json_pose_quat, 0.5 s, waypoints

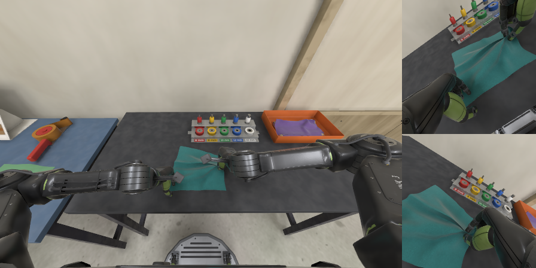R 397 -78 896, 0 15 -99, 100 -5 0, 0, tips 15 40 123, 16 56 124, 7 45 62, -10 43 56, -22 42 51. L 315 114 870, -22 -14 -97, -98 7 21, 17, tips 15 -25 124, 15 -69 126, 6 -44 74, -10 -41 66, -22 -39 59. Base. Head 0 46. Camera 103 0 1396, 69 0 -72, 0 -100 0
{"right": {"position": [0.397, -0.078, 0.896], "rotation": [0.053, -0.722, -0.688, -0.053], "gripper": 0.000, "thumb": [0.015, 0.040, 0.123], "index": [0.016, 0.056, 0.124], "middle": [0.007, 0.045, 0.062], "ring": [-0.010, 0.043, 0.056], "little": [-0.022, 0.042, 0.051]}, "left": {"position": [0.315, 0.114, 0.870], "rotation": [0.128, 0.683, -0.719, -0.024], "gripper": 0.017, "thumb": [0.015, -0.025, 0.124], "index": [0.015, -0.069, 0.126], "middle": [0.006, -0.044, 0.074], "ring": [-0.010, -0.041, 0.066], "little": [-0.022, -0.039, 0.059]}, "base": [0.000, 0.000, 0.000], "head": [-0.001, 0.801]}

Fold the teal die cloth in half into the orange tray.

{"right": {"thumb": [0.016, 0.046, 0.121], "index": [0.017, 0.051, 0.123], "middle": [0.007, 0.045, 0.063], "ring": [-0.010, 0.042, 0.056], "little": [-0.021, 0.042, 0.051]}, "left": {"position": [0.309, 0.115, 0.868], "rotation": [0.130, 0.683, -0.719, -0.027], "gripper": 0.016, "index": [0.015, -0.067, 0.125], "middle": [0.006, -0.043, 0.074], "ring": [-0.010, -0.040, 0.065], "little": [-0.021, -0.039, 0.059]}}
